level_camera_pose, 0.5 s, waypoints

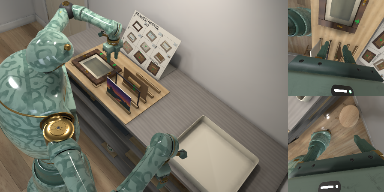R 151 881 373, -1 100 1, 37 1 -93, 110. L -62 961 1079, 0 100 0, 71 0 71, 45. Base. Camera 1162, 10 76 64, 99 -13 0
R538720343499600501537501407110 L484740520500600500571500571045 B500500500

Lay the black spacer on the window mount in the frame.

L502743494500600499571500571045
